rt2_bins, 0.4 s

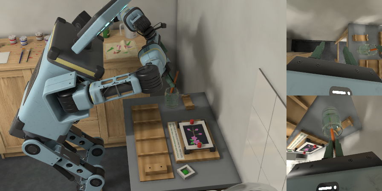R 543 -12 134, 48 -24 -85, 46 89 0, 8. L 535 213 183, 55 -10 -83, -17 -99 0, 60. Base. Camera 284 -1507 1160, 6 81 -58, 99 -10 -4

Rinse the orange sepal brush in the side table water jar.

0 138 124 128 128 128 128 254 128 128 128 128 128 128 115 128 128 128
